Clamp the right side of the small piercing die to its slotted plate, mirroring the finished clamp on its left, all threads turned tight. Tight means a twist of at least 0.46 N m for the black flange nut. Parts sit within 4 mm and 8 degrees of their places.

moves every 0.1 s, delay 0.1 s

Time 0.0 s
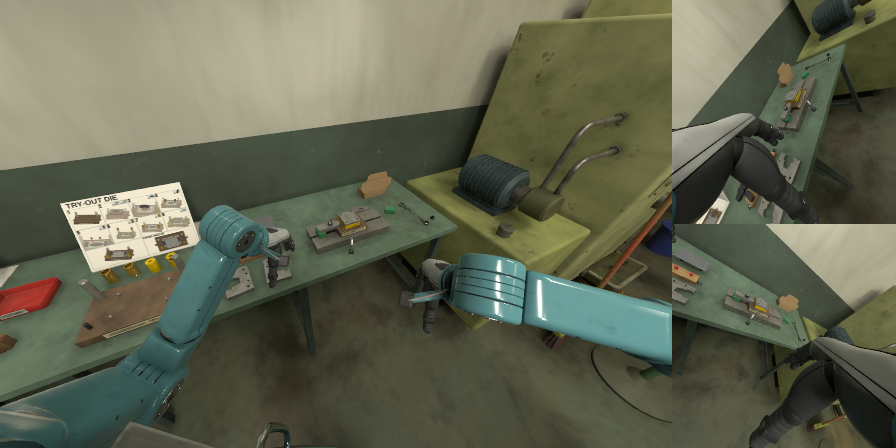C539 R546599315500600500518500598096t515488623i521606624m504606625e611560269 L465602342500600500481500402096t515512623i521394624m504394625e424600276 E511539

hold
B502499501
B506497504
B513494509
B520490513
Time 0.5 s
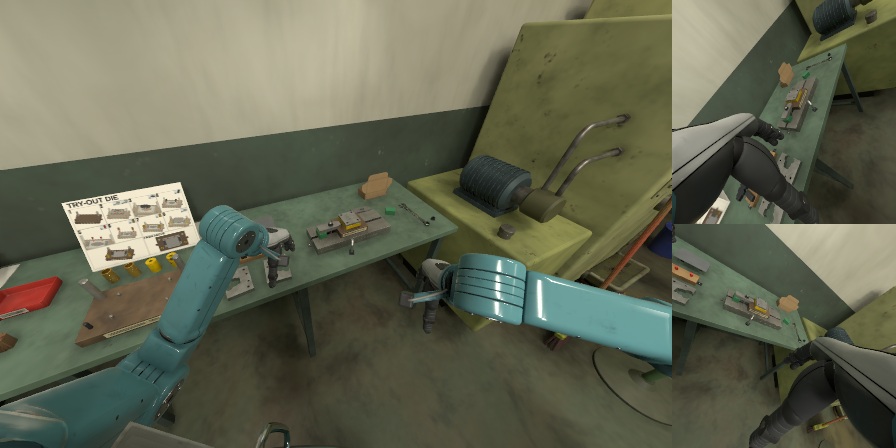C539 R546599315500600500518499598096t515488623i521606624m504606625e611560270 L465602342500600500481500402096t515512623i521394624m504394625e424601277 E511539

B526487517
B531484520
B537481524
B542479528
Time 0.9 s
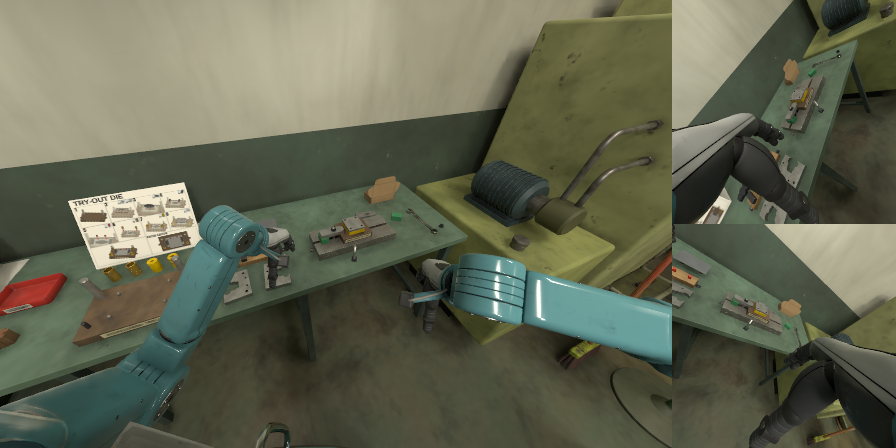C539 R546599315500600500518500598096t515488623i521606624m504606625e611560269 L465602342500600500481500402096t515512623i521394624m504394625e424601276 E511539

B546477531
B551476533
B555474535
B558472538
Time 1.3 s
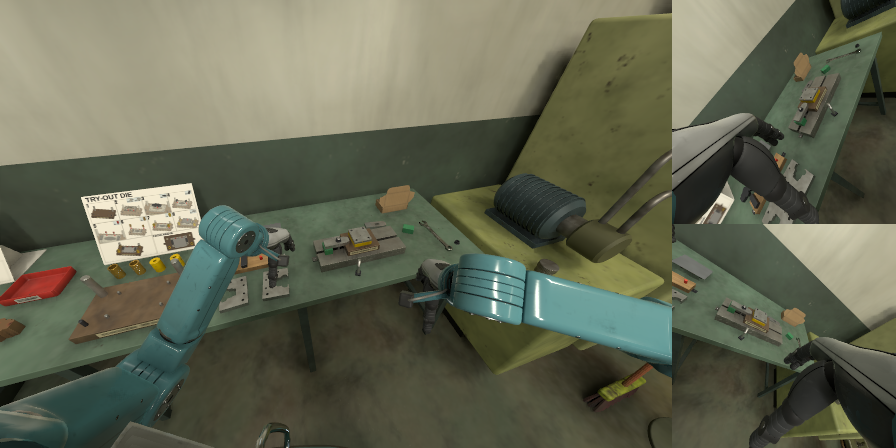C539 R546599315500600500518500598096t515488623i521606624m504606625e611560269 L465602342500600500481500402096t515512623i521394624m504394625e424601276 E511539

B560471539
B562471540
B563470541
B563470542
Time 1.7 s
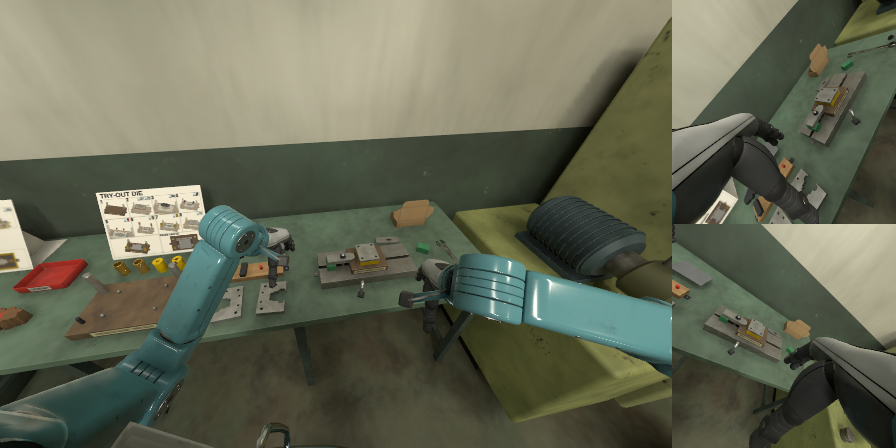C539 R546599315500600500518500598096t515488623i521606624m504606625e611560269 L465602342500600500481500402096t515512623i521394624m504394625e424601276 E511539

B563470542
B563470541
B561471540
B559472539
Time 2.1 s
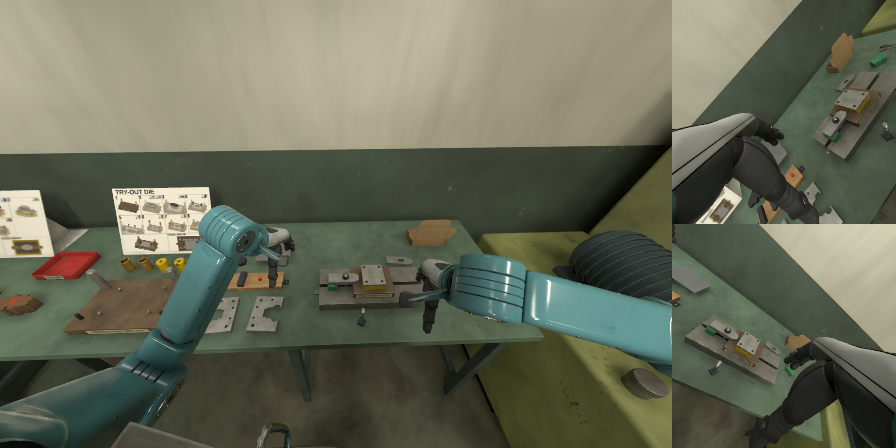C539 R546599315500600500518500598096t515488623i521606624m504606625e611560269 L465602342500600500481500402096t515512623i521394624m504394625e424601276 E511539

B556473537
B553475534
B549476532
B544478529
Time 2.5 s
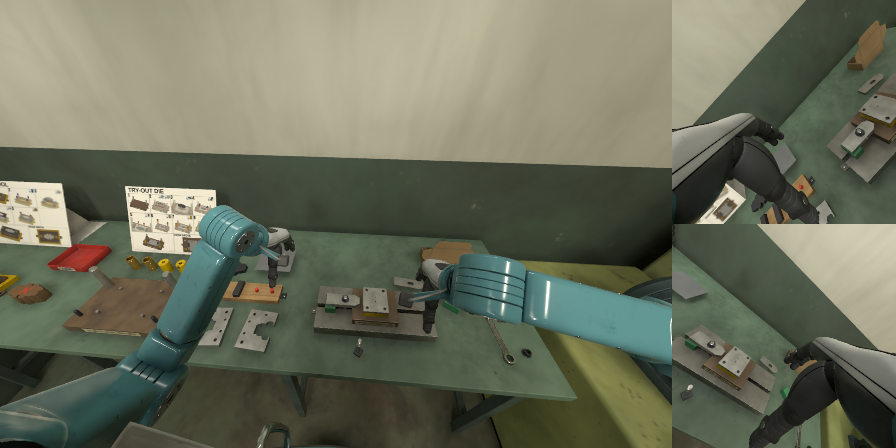C539 R546599315500600500518500598096t515488623i521606624m504606625e611560269 L465603342500600500481500402096t515512623i521394624m504394625e424601276 E511539

B539481526
B534483522
B529486519
B523489515
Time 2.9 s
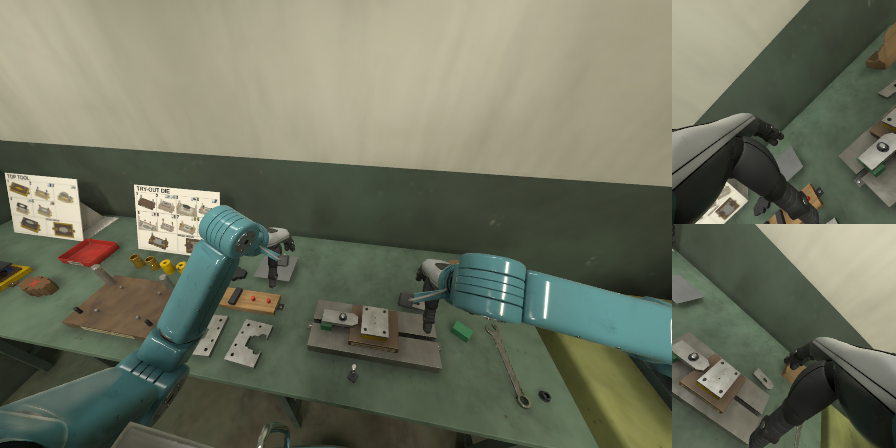C539 R546599315500600500518500598096t515488623i521606624m504606625e611560269 L465603342500600500481500402096t515512623i521394624m504394625e424600276 E511539

B516491511
B510494507
hold
hold
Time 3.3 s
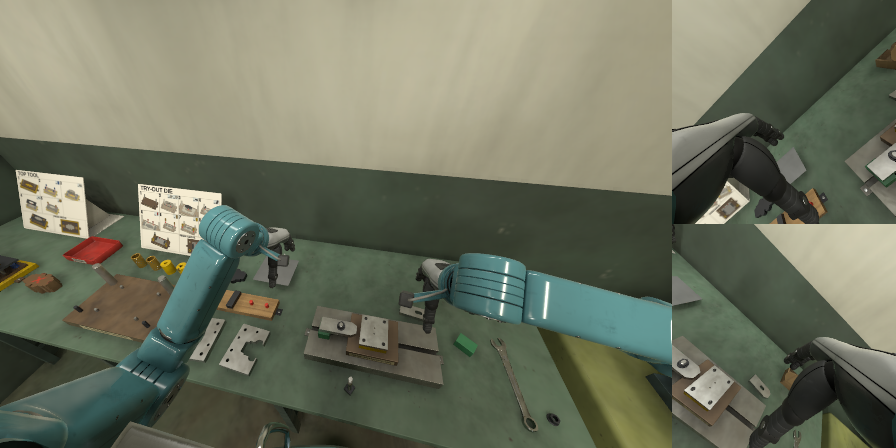C539 R546599315500600500518500598096t515488623i521606624m504606625e611560269 L465603342500600500481500402096t515512623i521394624m504394625e424600276 E511539

hold
hold
hold
hold
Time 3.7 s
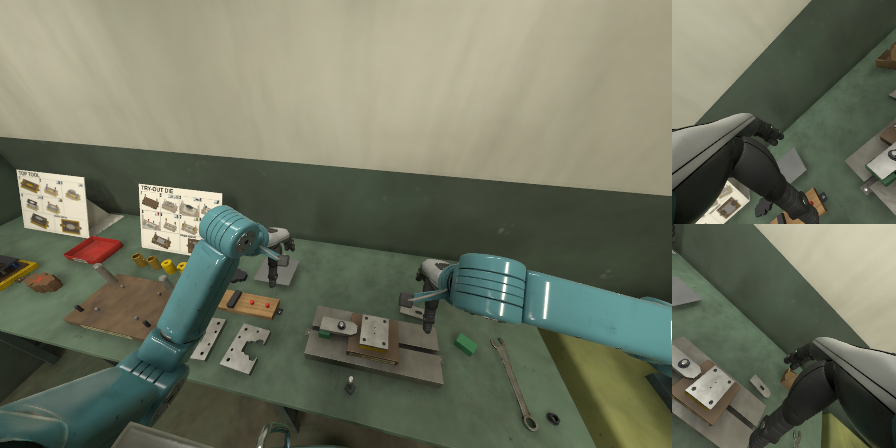C539 R546599315500600500518500598096t515488623i521606624m504606625e611560269 L465603342500600500481500402096t515512623i521394624m504394625e424600276 E511539

R500503500e498510498 L500504500e500503500
R499509500e496524497 L500510500e500510500
R500517500e495534497 L500516500e500517501
R501522500e495538496 L500521500e500521500
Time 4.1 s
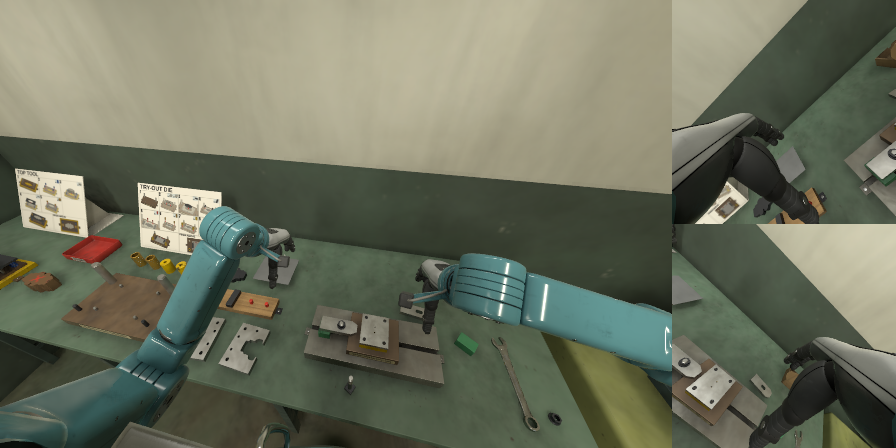C539 R546599315500600500518500598096t515488623i521606624m504606625e610564267 L465603341500600500481500402096t515512623i521394624m504394625e424599275 E511539

R501526500e495540495 L500526500e499523498
R500526500e495537496 L500526500e499523498
R499524500e496534497 L500524500e500523499
R500522500e496531499 L500522500e500522500
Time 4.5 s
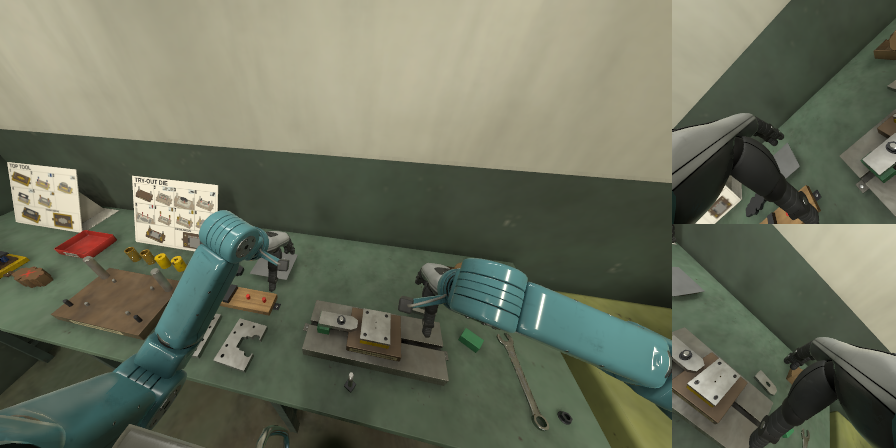C539 R545601314500600500518500598096t515488623i521606624m504606625e608572265 L465605340500600500481500402096t515512623i521394624m504394625e423601274 E511539

R500522500e496530499 L500521500e500522501
R500521500e496530499 L500521500e500521502
R500520500e496530500 L500520500e500521502
R500520500e496529500 L500520500e500521503
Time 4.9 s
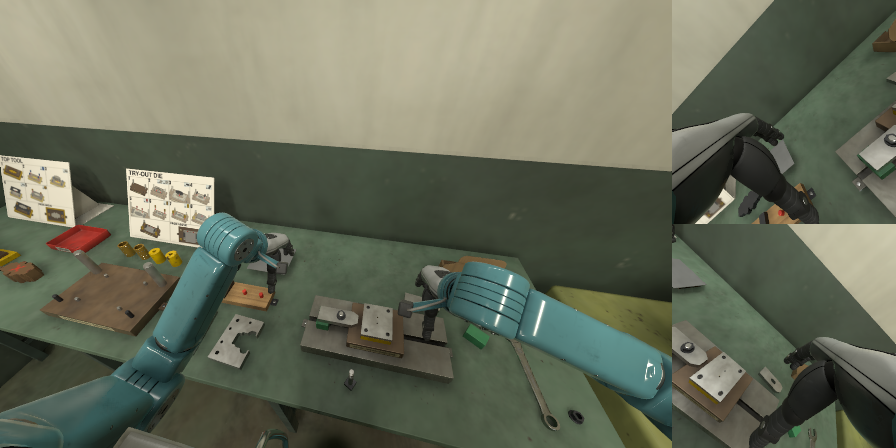C539 R545601313500600500518500598096t515488623i521606624m504606625e606576263 L465605339500600500481500402096t515512623i521394624m504394625e423602273 E511539

R500521500e496530500 L500520501e501522502
R500522500e495532499 L500522500e501522501
R500521500e494532499 L500521500e500522502
R500519500e493532500 L500520500e500521503
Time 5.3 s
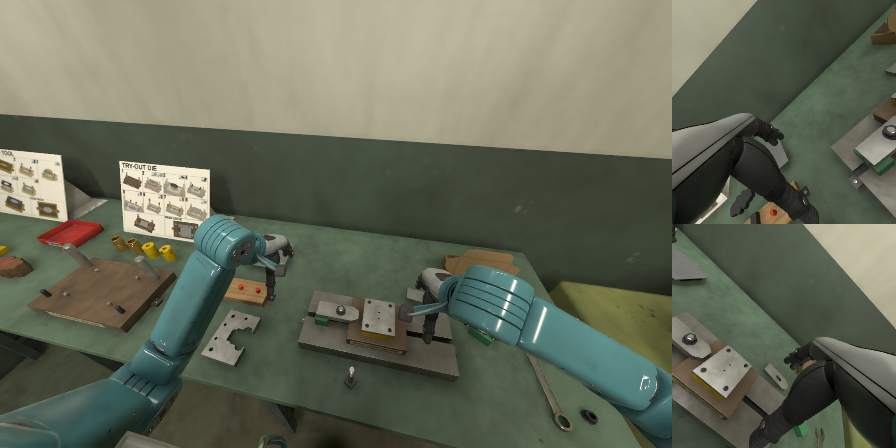C539 R545600311500600500518500598096t515488623i521606624m504606625e604579261 L464604337500600500481500402096t515512623i521394624m504394625e423601271 E511539

R500516500e492532501 L500516500e501520505
R500510500e491527501 L500510499e501516506
Re492516500
hold
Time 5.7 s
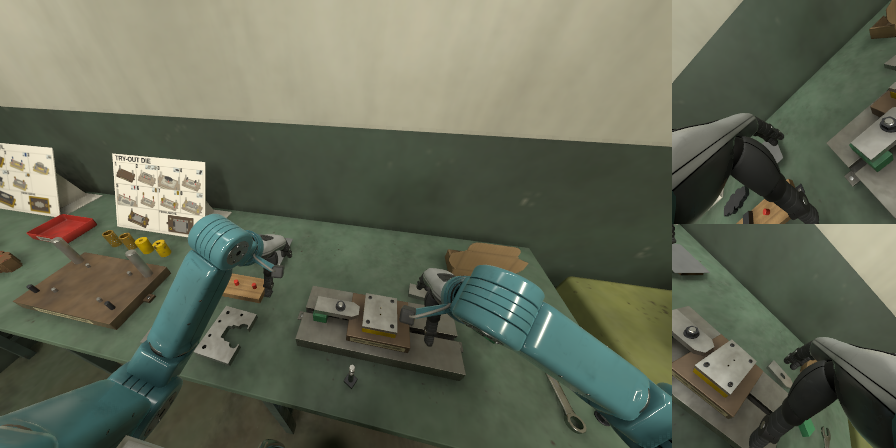C539 R545598309500600500518500598096t515488623i521606624m504606625e600584259 L464602336500600500481500402096t515512623i521394624m504394625e423602272 E511539

hold
hold
hold
R500501500 L490498501
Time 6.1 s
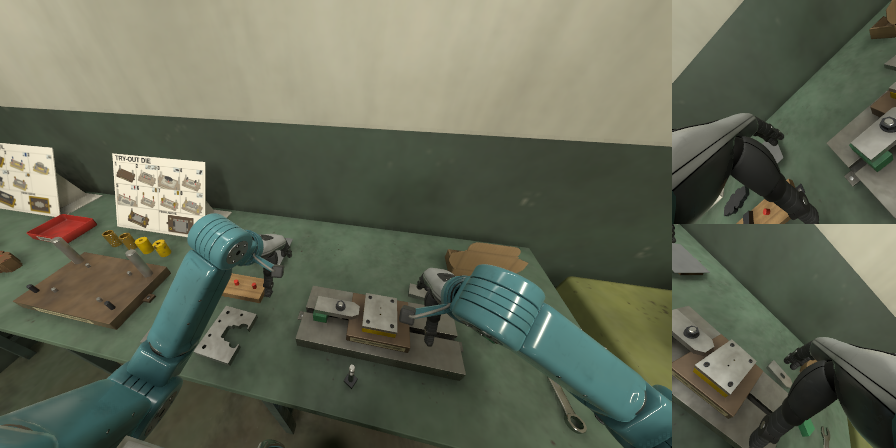C539 R545599309500600500518500598096t515488623i521606624m504606625e600584259 L464602336500600500481500402096t515512623i521394624m504394625e423602272 E511539

L478495500
L468493500
L464493500
L469493500
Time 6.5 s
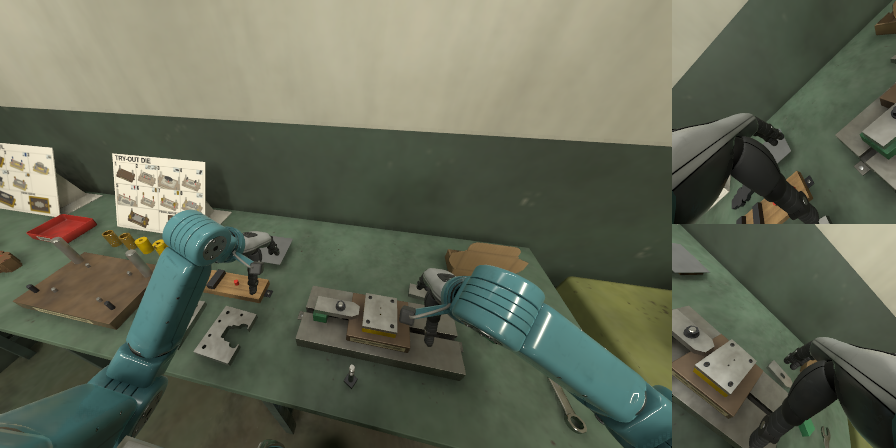C539 R545599309500600500518500598096t515488623i521606624m504606625e600584259 L452600336500600500481500402096t515512623i521394624m504394625e415600270 E511539

L478495500
L489498500
hold
L500500501
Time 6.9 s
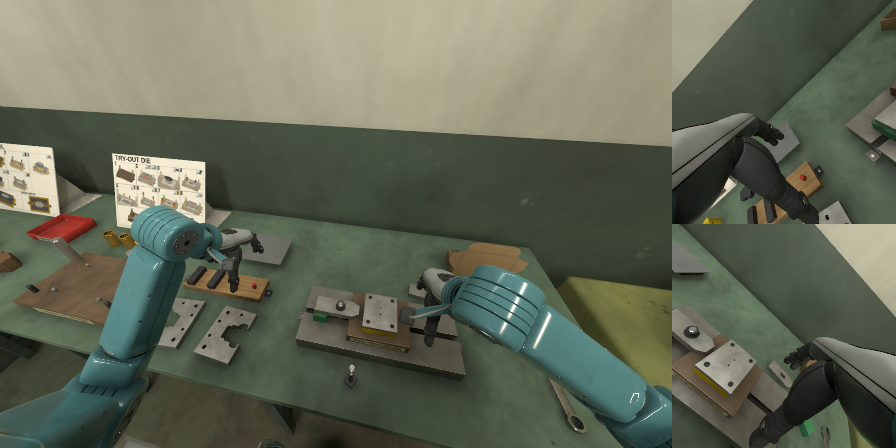C539 R545599309500600500518500598096t515488623i521606624m504606625e600584259 L446598336500600500481500402096t515512623i521394624m504394625e412599268 E511539

hold
L500500500 E498501
E482508
E454520
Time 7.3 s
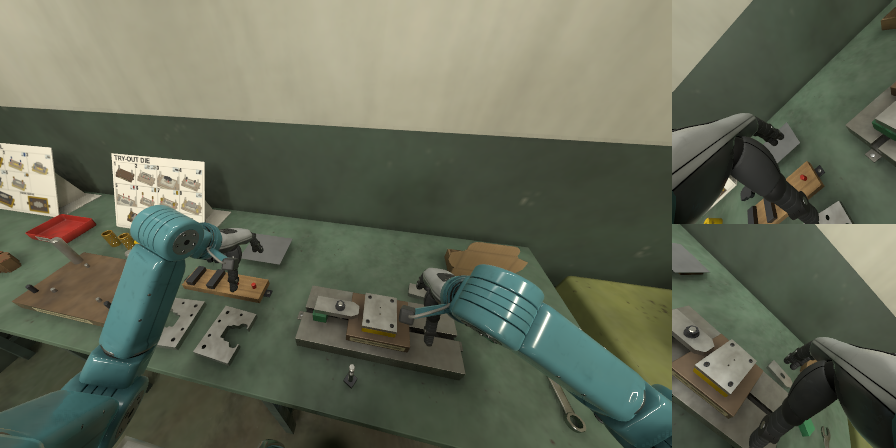C540 R543598310500600500516500599096t515488623i521606624m504606625e599584261 L444598335500600500483500401096t515512623i521394624m504394625e411599267 E510540

E420535
E393547
E379554
E382552
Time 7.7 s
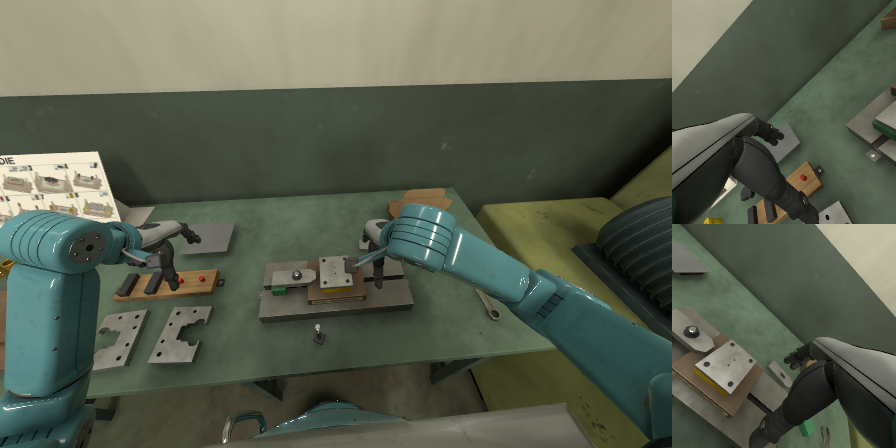C550 R507595323500600500476500597096t515488623i521606624m504606625e578580301 L406594307500600500524500403096t515512623i521394624m504394625e403595231 E487550

E402544
E435529
hold
hold
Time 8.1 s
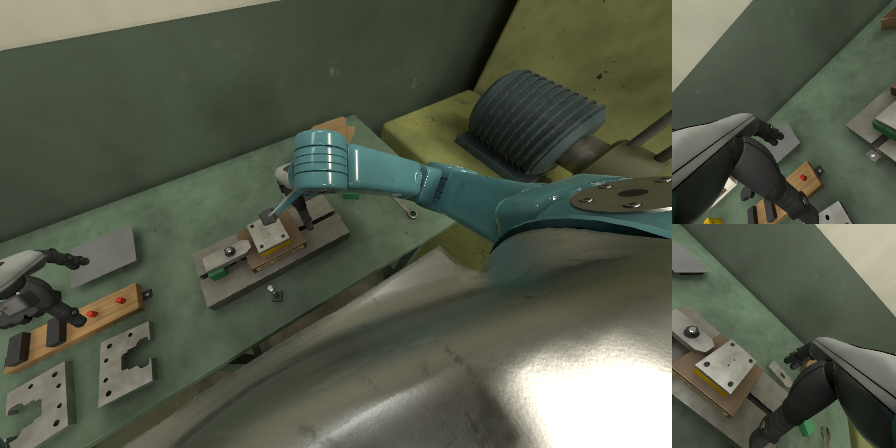C559 R474592323500600500444500583096t515488623i521606624m504606625e549578326 L386591273500600500556500417096t515512623i521394624m504394625e409592201 E467559

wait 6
Ri501500500
Ri502500500m501500500
Rm502500500
Rm502500500
Ri501500500
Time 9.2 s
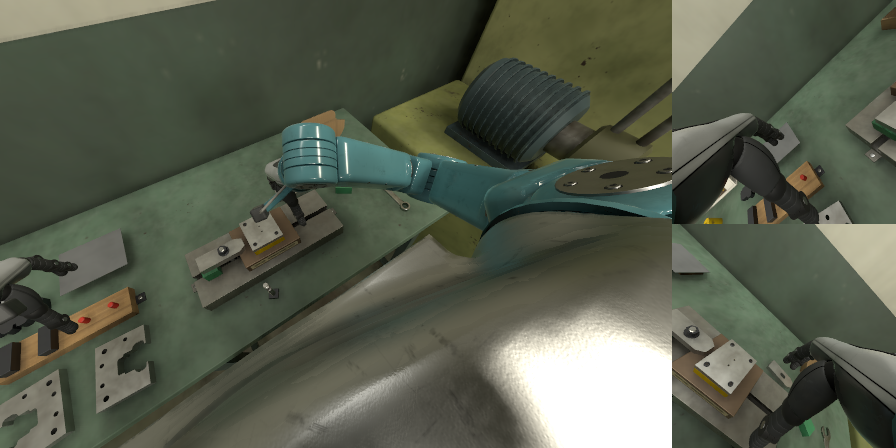C559 R474592323500600500443500582096t515488623i523605624m506606625e548578327 L386591272500600500556500417096t515512623i521394624m504394625e409592200 E466559

hold
hold
R497504492500494500500t500501500i500497501m500499500
R494509483500486500500t500506501i500490501m500493500
R490514474500479500500t500511501i500486501m500488500
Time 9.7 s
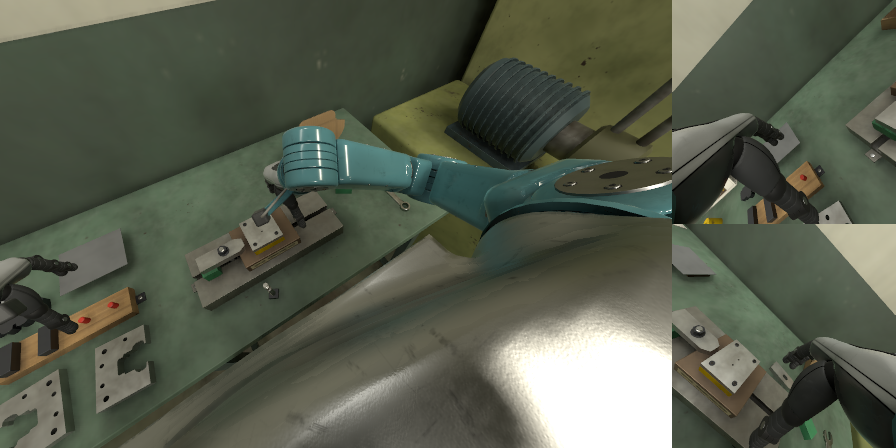C559 R472594320500600500435500576096t515490623i524601625m506604625e549578326 L386591272500600500556500417096t515512623i521394624m504394625e409592200 E466559

R488517467500473500500t500515501i500488500m500488500
R486519462499469500500t500513500i500490500m500488500
R486521461499468500500t500512500i500489500m500488500
R485521460499468500500t500513500i500489500m500488500
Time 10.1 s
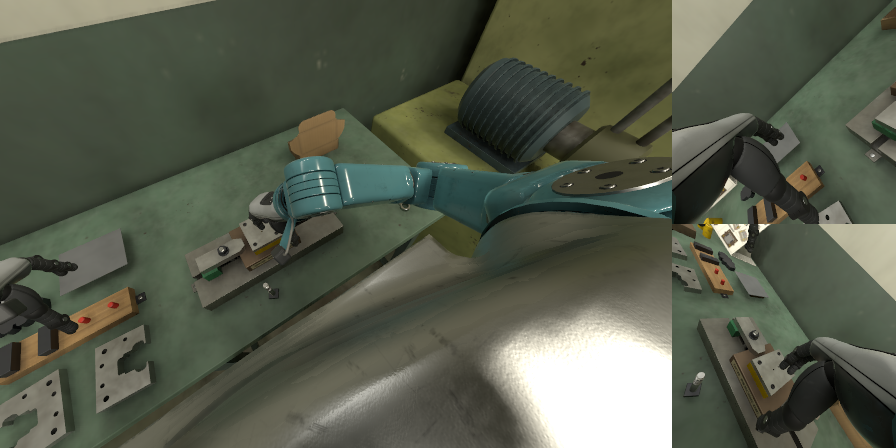C559 R467602304500600500409500542066t515506624i524586626m506589625e550581324 L386591272500600500556500417096t515512623i521394624m504394625e409592200 E466559

R485520460499468500500t500513500i500489500m500488500
R486519463499469501500t500511500i500488500m500488500
R487518467499473501500t500509500i500488500m500488500
R491517477500482501500t500509500i500494500m500489500
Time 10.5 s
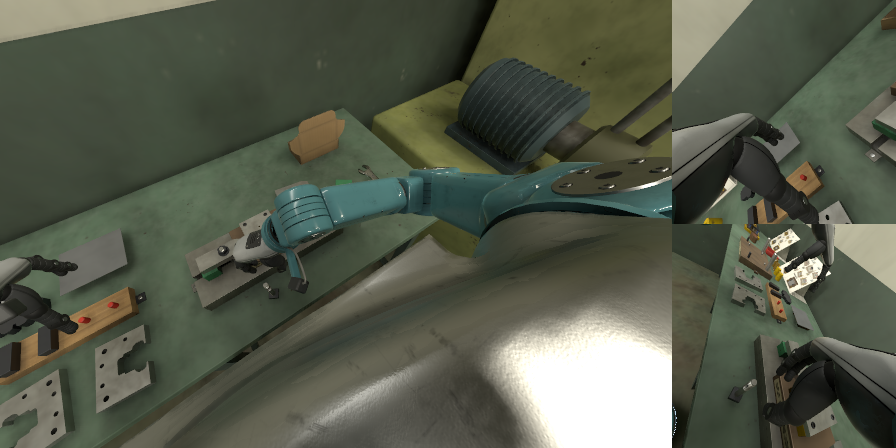C559 R461610288500600500400500499037t515520624i524571626m506573625e547582323 L386591272500600500556500417096t515512623i521394624m504394625e409592200 E466559

R495516488500490500500t500508500i500495500m500495500
R499511496t500503500m500496500
R500504499499499500500m500499500
Rt501507498i500495498m500494498
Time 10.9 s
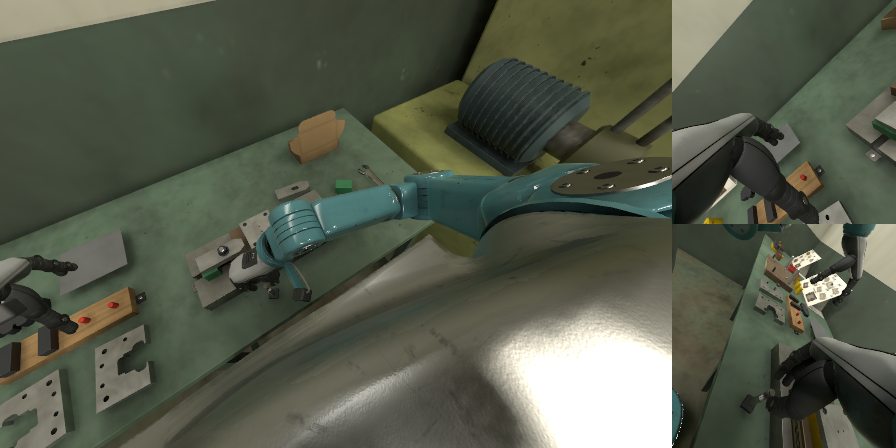C559 R460615285500600500400500490025t515526624i524566626m506567625e546583322 L386591272500600500556500417096t515512623i521394624m504394625e409592200 E466559

Rt500502500i500499500m500499500
hold
Ri500502501
Ri500501500
hold
R500502500
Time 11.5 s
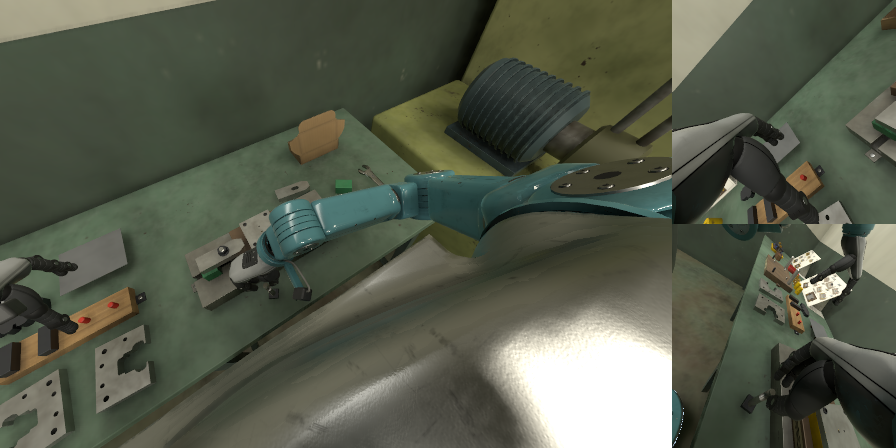C559 R460615285500600500400500490023t515528625i524566625m506566625e546583322 L386591272500600500556500417096t515512623i521394624m504394625e409592200 E466559

R500511500500499500500
R501522500
R501529500e509505495
R500530501
